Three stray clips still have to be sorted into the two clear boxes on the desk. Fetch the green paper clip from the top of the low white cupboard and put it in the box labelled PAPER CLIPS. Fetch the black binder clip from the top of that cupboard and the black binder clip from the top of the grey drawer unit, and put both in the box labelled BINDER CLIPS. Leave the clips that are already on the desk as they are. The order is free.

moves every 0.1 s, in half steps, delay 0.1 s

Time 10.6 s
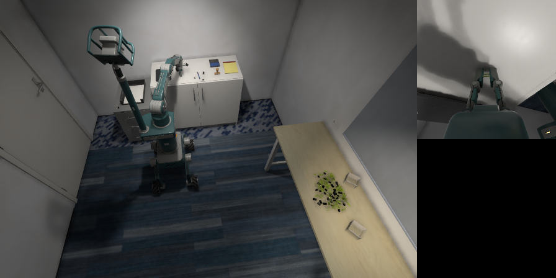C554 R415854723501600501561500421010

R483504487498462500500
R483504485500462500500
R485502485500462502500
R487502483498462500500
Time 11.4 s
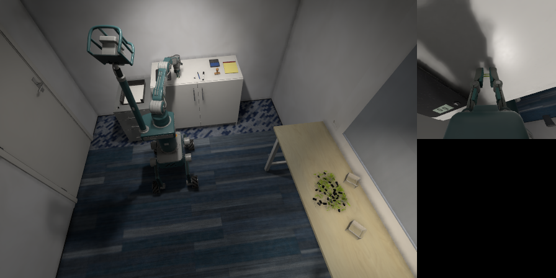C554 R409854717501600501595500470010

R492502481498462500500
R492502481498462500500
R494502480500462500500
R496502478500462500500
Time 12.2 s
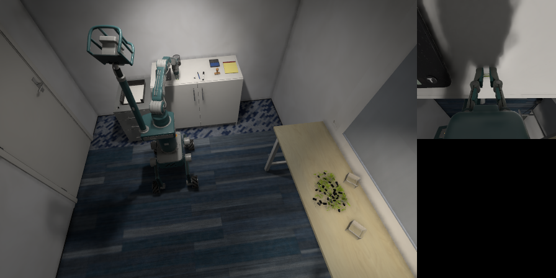C554 R407854709500600500597499525010

R502502480500466500500
R502502482498470500500
R503502488498478500500
R503502492498486500500
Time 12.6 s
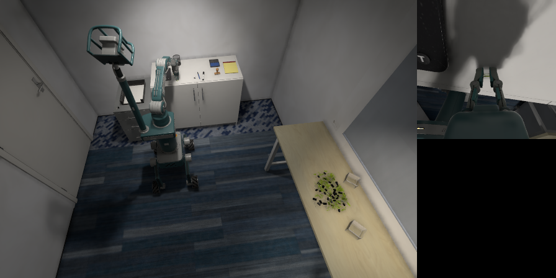C554 R408854706501600501589499545010

R501502494
R501502494500498500500
hold
hold
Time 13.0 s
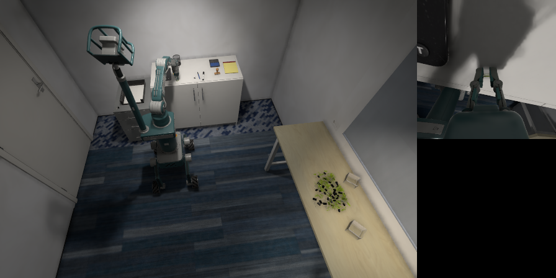C554 R408854705501600501586499551010

hold
R501502494498492500500
R503502490498484500500
R507502483500476500500
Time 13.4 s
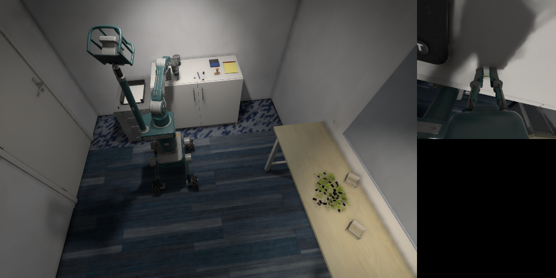C554 R408854705501600500582499557010

R508504479500470500500
R510502479498466500500
R510502481498466500500
R513504483498466500500
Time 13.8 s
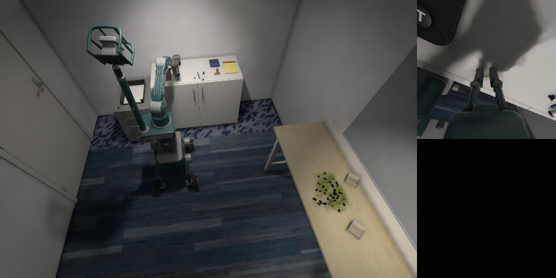C554 R410854702501600500568499573010

R515502483500466500500
R517502483500466500500
R517502485498464500500
R517502487498464500500
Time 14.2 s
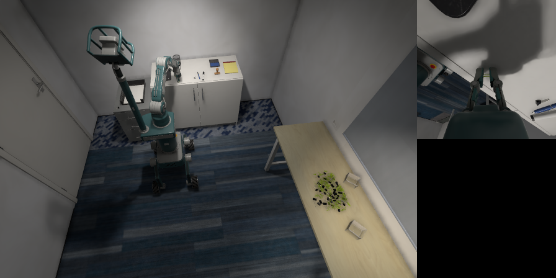C554 R413854699500600501547499588010

R519502486500466500500
R521502486500466500500
R519502488498466500500
R519502490498466500500
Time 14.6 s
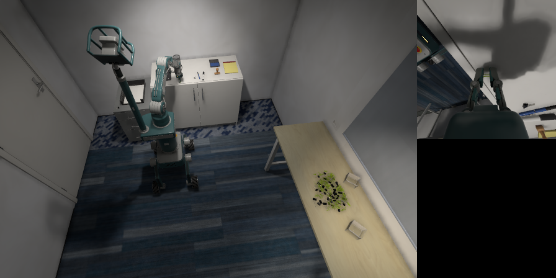C554 R417854696500600500519500598010

R519502492500466500500
R522502494500466500500
R520502494500468500500
R518502497500474500500
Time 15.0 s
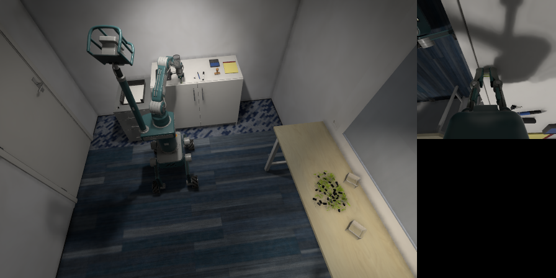C554 R420854695500600501493499600010

R512502497500480500500
R506494498
R500488502498498500490
R503484518
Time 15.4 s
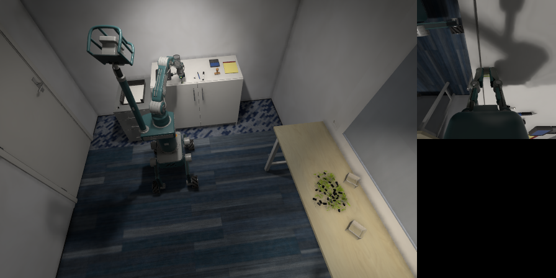C554 R422853695500600500484500599008

R509488531
R511492535
R511494531502508500500
R505496518502544500500
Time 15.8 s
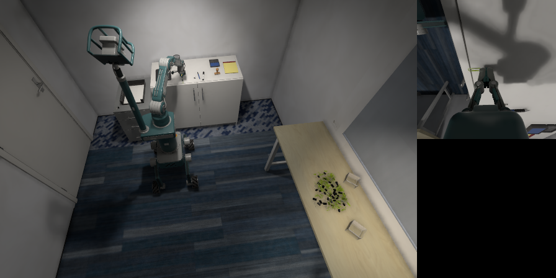C554 R424852702500600500486500599000

R502496504500584500500
R500498498500600498500
R500498498500604498500
R498496498500604500500
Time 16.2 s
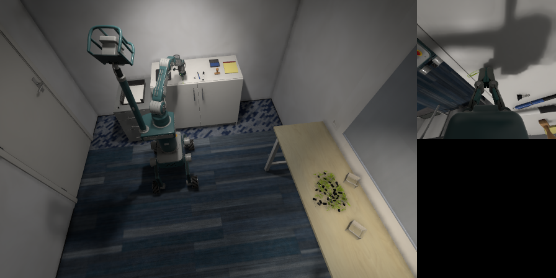C554 R424852703500600500553500585000

R500496498500604500500
R500496498500604498500
R500498498500596498500
R500504498500560500500
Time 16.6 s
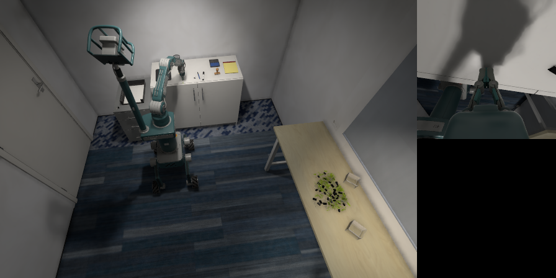C554 R424852703501600500597499524000

R500510498
R500510498500504500500
R500506498
hold
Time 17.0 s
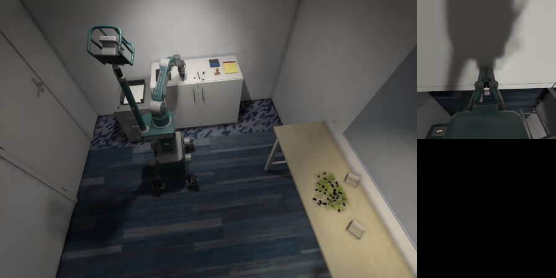C554 R424854703500600500599500514000

hold
R500502496
R499502492500502500500
R499502486
R499502482
R500502482
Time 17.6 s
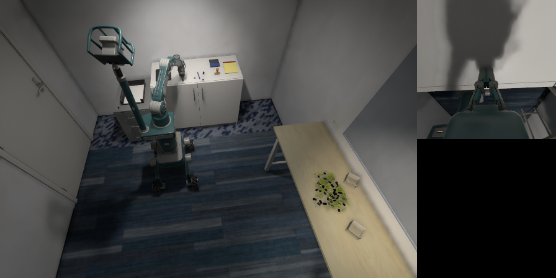C554 R424854702500600500599499513000

R500500482
R501496486
R501490490500500500518
R503486486
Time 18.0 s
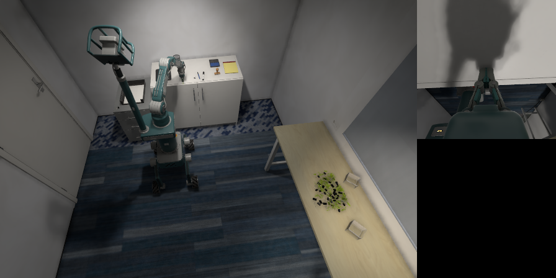C554 R424854699500600500599500513000

R502486478
R503490468
R503494466
R502496472
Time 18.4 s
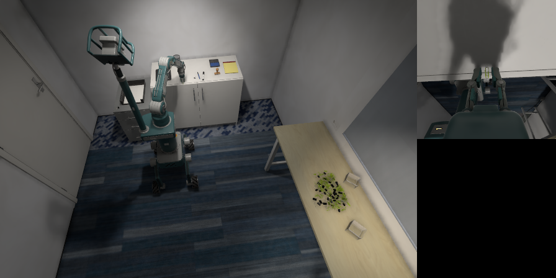C554 R425852693500600500599500513018

R502498482
hold
R500496496
hold
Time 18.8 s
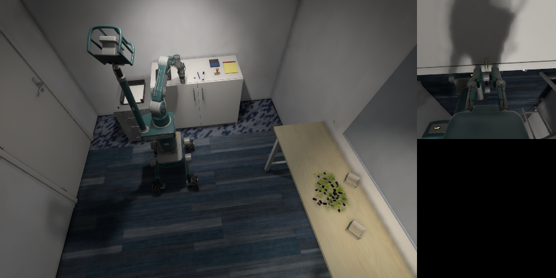C554 R425852691500600500599500513018

hold
R500500498500504502500
R500504498500506502500
R500508498500506500500
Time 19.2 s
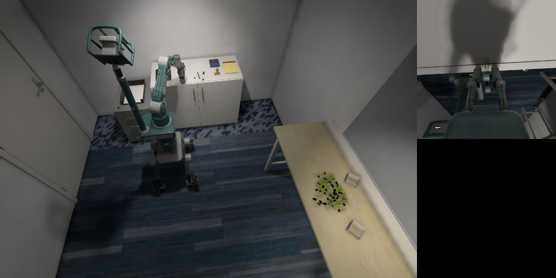C554 R425852690500600500599500512018

R500508498
R500504498
R500500498
R500500498
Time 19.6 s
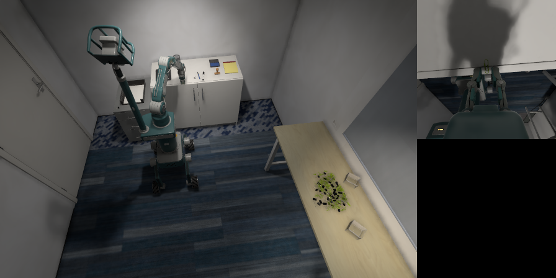C554 R425854690500600500600500509018

hold
hold
R500500498500500500492
hold
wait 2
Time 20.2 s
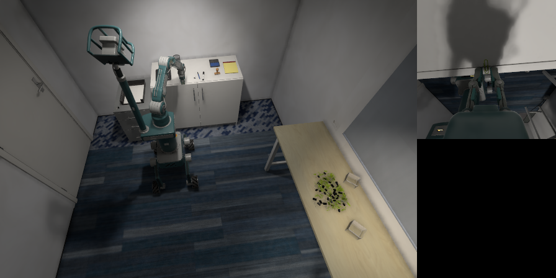C554 R425854690500600500600500509010

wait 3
R500500498498500502503
hold
R500500498500500500497
hold
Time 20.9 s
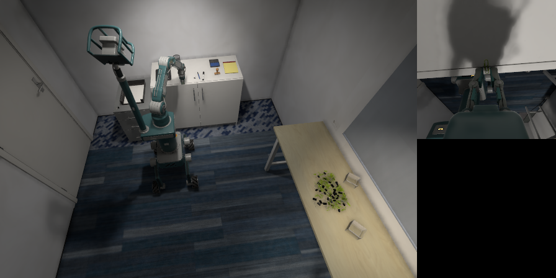C554 R425854690499600500600501509013

hold
R500500498500500500497
hold
hold
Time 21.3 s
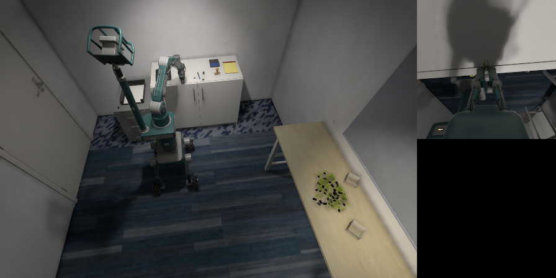C554 R425854690500600500600500509007

R500492498
R500482498
R498470498
R492462497
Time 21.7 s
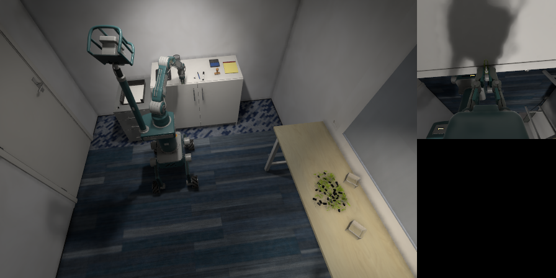C554 R425852690500600500600500509007

R471456490506498501500
R448454482510498501500
R432454478512498501500
R426456474512498501500
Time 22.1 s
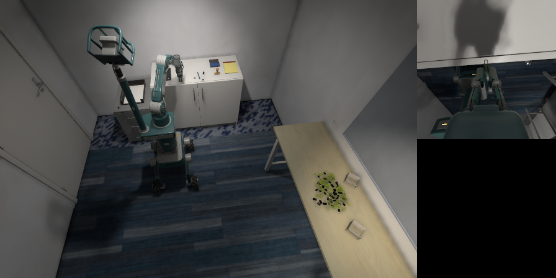C554 R417843688499600505599500510007

R424458474514498501500
R422458474514498503500
R422458474512498503500
R424458474512498503500
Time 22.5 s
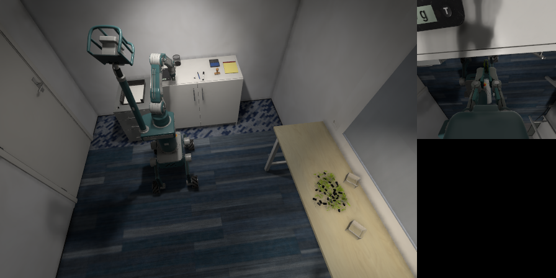C554 R402836683498599514599500511007

R424460474514498503500
R426460474514500501500
R430462476512500501500
R438464479510498503500
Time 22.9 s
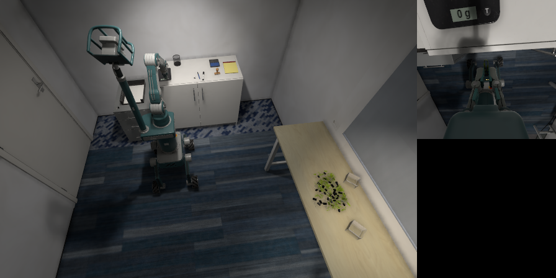C554 R385827677497597524599500512007

R456474484508498501500
R475484490
R490492495502500502500
hold
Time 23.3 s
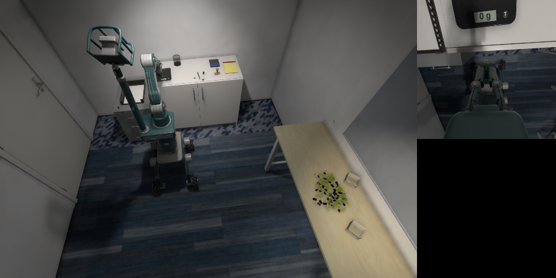C554 R374822674496595530599500513007

R502496498
hold
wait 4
R504498500
hold
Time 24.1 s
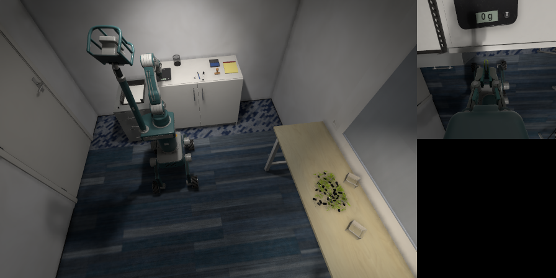C554 R374822674495595531599501513007

R502496498
hold
B499498498
B497494494
B493487488
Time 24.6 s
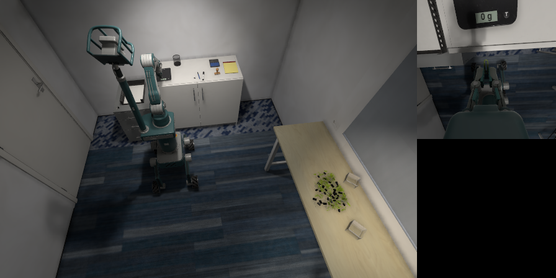C554 R375822674496595531599500513007

B490479480
B486471473
B483465468
B479460462
